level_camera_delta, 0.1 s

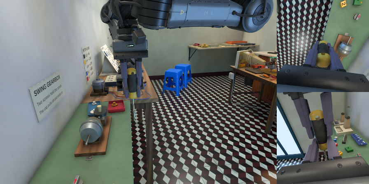R -27 184 492, 13 6 -99, -99 -1 -13, 26. L -26 147 487, 0 100 1, -99 0 -13, 30. Base. Camera 409, -2 35 94, 100 4 0

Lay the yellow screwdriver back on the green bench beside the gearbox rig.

R499500500500500500474 L500500501500500500470 B483505556
